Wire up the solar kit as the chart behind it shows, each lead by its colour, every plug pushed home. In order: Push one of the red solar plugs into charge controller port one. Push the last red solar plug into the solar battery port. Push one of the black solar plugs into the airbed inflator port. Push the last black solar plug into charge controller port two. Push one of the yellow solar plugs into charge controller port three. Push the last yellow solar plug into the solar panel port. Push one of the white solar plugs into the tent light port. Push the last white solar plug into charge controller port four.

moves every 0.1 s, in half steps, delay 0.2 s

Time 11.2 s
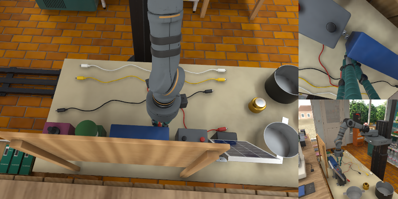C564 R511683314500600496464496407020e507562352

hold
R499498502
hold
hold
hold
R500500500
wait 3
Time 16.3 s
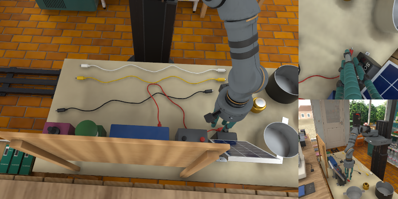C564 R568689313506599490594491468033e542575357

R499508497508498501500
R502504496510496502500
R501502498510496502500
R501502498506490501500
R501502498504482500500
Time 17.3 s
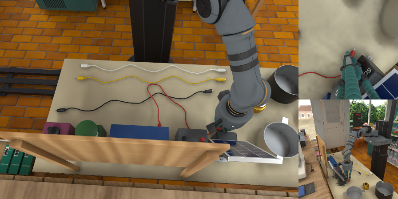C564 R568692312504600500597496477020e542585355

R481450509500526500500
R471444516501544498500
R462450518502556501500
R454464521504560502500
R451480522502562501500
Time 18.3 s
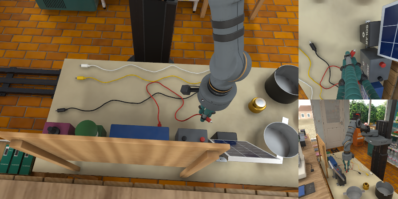C564 R548677321503600496545495411020e530558359

R461520500502538501500
R481522489500520500500
R496516489500508500500
hold
hold
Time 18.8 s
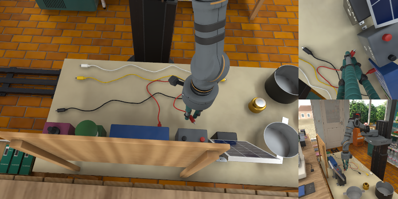C564 R540682322502600497516496401020e526560356

hold
hold
R501500498500508500500
R501500494500518500500
R499502491500532500500
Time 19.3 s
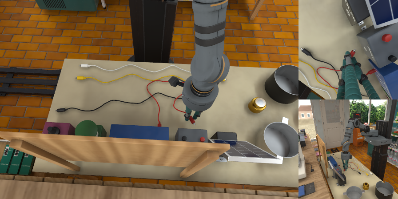C564 R540682322502600496516496401020e526560356

R498504488500544500500
R499502487499548502500
R498502488499548502500
R498502488500536500500
R499502487500522500500
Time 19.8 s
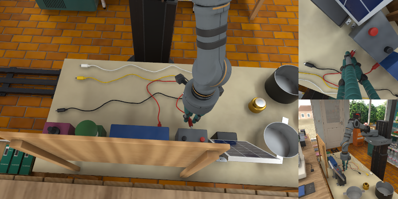C564 R540682319500600496480496402019e527561356

R501500483
R500500480
R499500478
R498500475
R497500471
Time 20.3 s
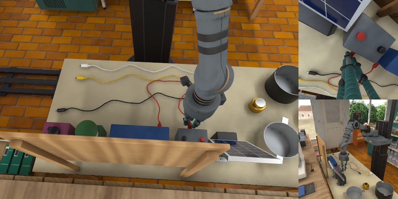C564 R539682315499600497466497406019e527564354

R498500464
R497500466
R497500477
R497500486
R500498496
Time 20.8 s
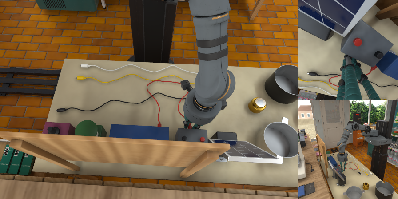C564 R539683312499600499466499406019e527568353

R499498502
R500498504
hold
hold
hold
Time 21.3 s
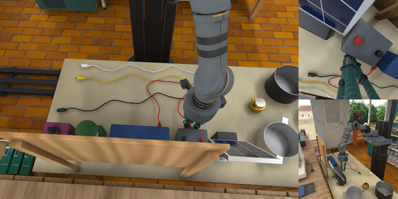C564 R539683313500600496466496406019e527565354

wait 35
R500498504500500500510
R500498504500500500508
hold
R499500502
hold
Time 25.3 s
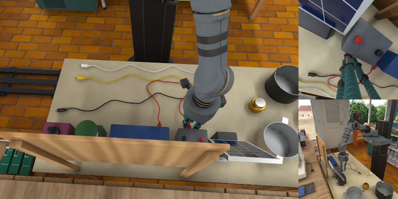C564 R539682313500600496466496406028e527565354

hold
hold
hold
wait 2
R501498503500512500500
R503492503500522500500
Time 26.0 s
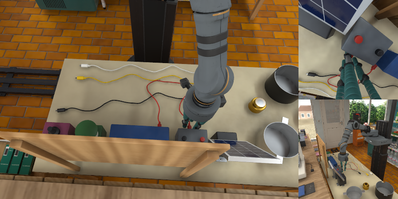C564 R539682313500600496466496406027e527565354

R504478506500516500500
R496466505
R466460509500504500500
R430464516500506500500
R396480518502508501500
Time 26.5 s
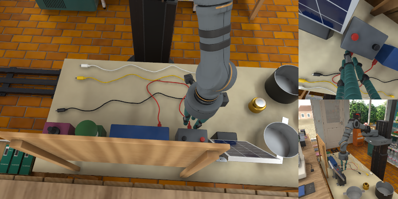C564 R539677314499600495456496410027e525559356

R378496519502510501509
R370502518502514501500
R370504518502514501500
R369504520502514501500
R371502521502516501500
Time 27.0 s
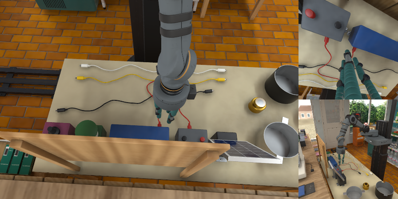C564 R512674319499600496449496414035e508552357

R369502520502518501500
R370504518502518501500
R370504518501516503500
R372502519501516503500
R371502521501516503500
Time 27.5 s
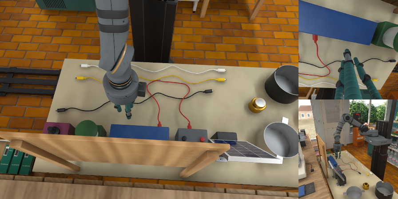C564 R473675325498600497435497424036e478551359

R369504520501516503500
R370504518502514501500
R372502519500514500500
R375502518499512502500
R386504516499510502500
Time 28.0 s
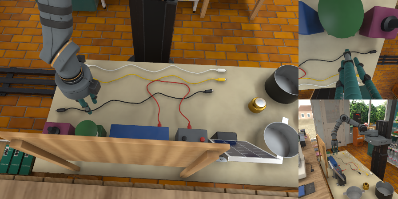C564 R442675330497600499426497433036e459554363

R414502513499508502500
R447500508
R477500503
R494500499
hold
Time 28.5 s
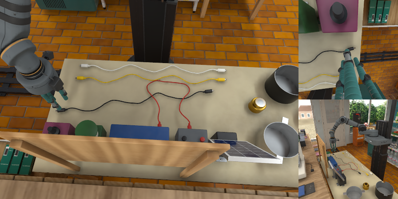C564 R416676334497600499421497439036e442560369

hold
hold
R500520500
R502542501502502501500
R502558501
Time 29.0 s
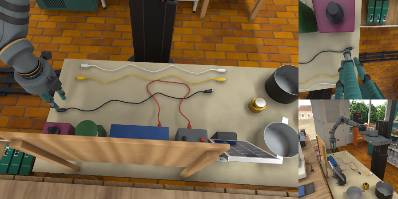C564 R415676334496600499421496439036e442560369

R500562500
R500552500
R500536500497500501464
R500518500
R500508500500502500500
